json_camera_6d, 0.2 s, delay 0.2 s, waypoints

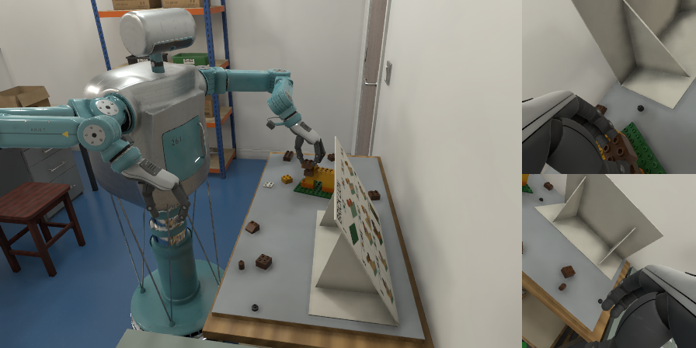R -210 89 778, 3 89 46, 98 6 -18, 43, tips 15 18 125, 21 76 125, 4 76 125. L 163 -44 1186, 5 88 46, -91 -15 39, 26, tips 15 -26 124, 22 -67 125, 4 -68 125. Base. Camera 659, -4 -88 -47
{"right": {"position": [-0.210, 0.089, 0.778], "rotation": [0.184, -0.460, 0.868, 0.982, 0.056, -0.178], "gripper": 0.043, "thumb": [0.015, 0.018, 0.125], "index": [0.021, 0.076, 0.125], "middle": [0.004, 0.076, 0.125]}, "left": {"position": [0.163, -0.044, 1.186], "rotation": [-0.419, 0.440, -0.794, -0.906, -0.154, 0.393], "gripper": 0.026, "thumb": [0.015, -0.026, 0.124], "index": [0.022, -0.067, 0.125], "middle": [0.004, -0.068, 0.125]}, "base": [0.000, 0.000, 0.000]}

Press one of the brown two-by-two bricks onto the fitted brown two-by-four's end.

{"right": {"position": [-0.210, 0.089, 0.778], "rotation": [0.184, -0.460, 0.869, 0.982, 0.056, -0.178], "gripper": 0.043, "thumb": [0.015, 0.018, 0.125], "index": [0.021, 0.076, 0.125], "middle": [0.004, 0.077, 0.125]}, "left": {"position": [0.164, -0.033, 1.193], "rotation": [-0.419, 0.442, -0.793, -0.907, -0.151, 0.394], "gripper": 0.011, "thumb": [0.017, -0.048, 0.117], "index": [0.020, -0.052, 0.120], "middle": [0.004, -0.062, 0.123]}, "base": [0.000, 0.000, 0.000]}
